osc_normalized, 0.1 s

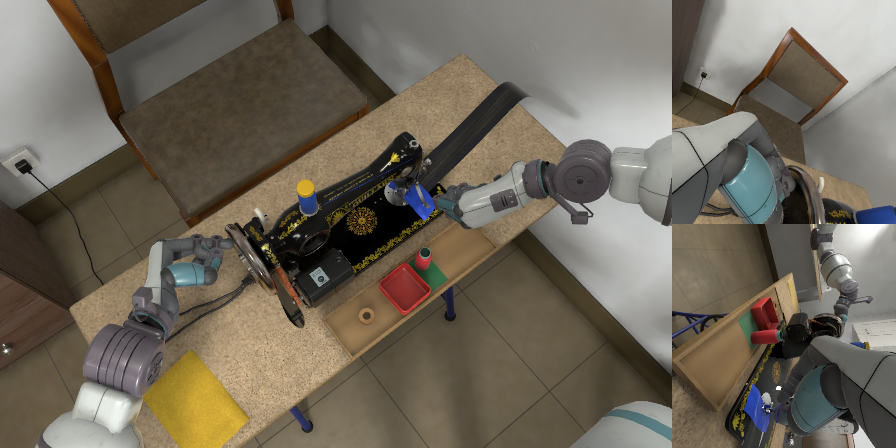R 603 -366 853, 70 1 -71, 2 100 3, 0, tips 21 46 153, 25 70 155, 9 55 92. L 735 29 937, -2 -92 -38, -95 -10 30, 0, tips 30 -54 100, 28 -48 148, 8 -54 93. Base. Camera 324 61 1800, 35 -21 -91, -59 -81 -3

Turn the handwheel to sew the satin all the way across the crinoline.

[0.000, 0.000, 0.000, 0.000, 0.000, 0.000, 0.99, 0.000, 0.000, 0.000, 0.000, 0.000, 0.000, 0.000, 0.000, 0.000, 0.009, -0.001, -0.075, 0.000, 0.000, 0.000, 1.00, 0.000, 0.000, 0.000, 0.000, 0.000, 0.000, 0.000, 0.000, 0.000, 0.000, 0.000, 0.000]
